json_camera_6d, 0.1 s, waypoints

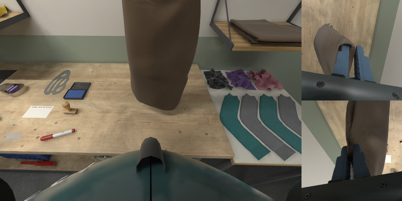R 97 -280 250, -25 31 92, -9 94 -34, 7. L -43 -305 215, -27 31 91, 10 -93 35, 10. Base. Head 0 49. Camera 1184, 0 -66 -75
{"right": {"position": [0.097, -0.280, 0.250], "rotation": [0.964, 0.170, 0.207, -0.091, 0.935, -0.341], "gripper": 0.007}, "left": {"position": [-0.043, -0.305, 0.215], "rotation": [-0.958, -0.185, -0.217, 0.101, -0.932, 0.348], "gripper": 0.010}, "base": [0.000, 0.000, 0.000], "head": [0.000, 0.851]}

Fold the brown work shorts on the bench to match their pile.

{"right": {"position": [0.098, -0.279, 0.250], "rotation": [0.963, 0.169, 0.208, -0.090, 0.935, -0.342], "gripper": 0.006}, "left": {"position": [-0.044, -0.304, 0.214], "rotation": [-0.958, -0.184, -0.218, 0.099, -0.932, 0.349], "gripper": 0.006}, "base": [-0.001, 0.000, 0.000], "head": [0.002, 0.851]}
